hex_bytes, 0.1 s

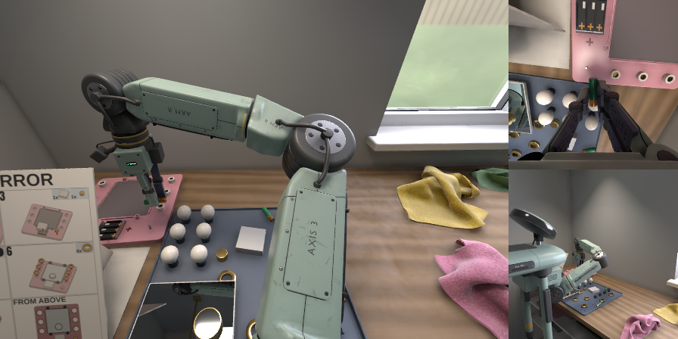R -243 334 372, 1 100 -1, -17 1 99, 13. Base. Camera 442, 0 56 83, 100 0 0

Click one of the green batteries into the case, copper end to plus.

94C81481B80C80383FF84800800800
